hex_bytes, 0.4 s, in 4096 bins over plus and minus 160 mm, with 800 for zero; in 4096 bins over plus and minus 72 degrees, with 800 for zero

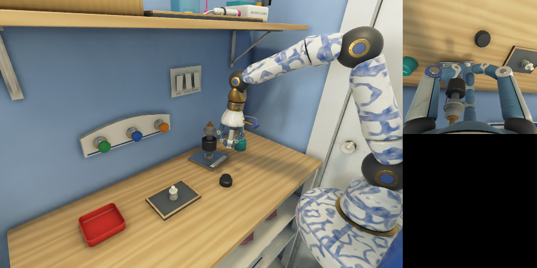R 113 407 720, -8 100 -2, -92 -8 -37, 10, tips 0 -15 143, 11 6 141, -10 6 141. Camera 552, 1 45 89, 100 -2 0

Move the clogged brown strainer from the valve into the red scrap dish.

68B7D66507F57D59BCC8B80079183989384E85F76F845854
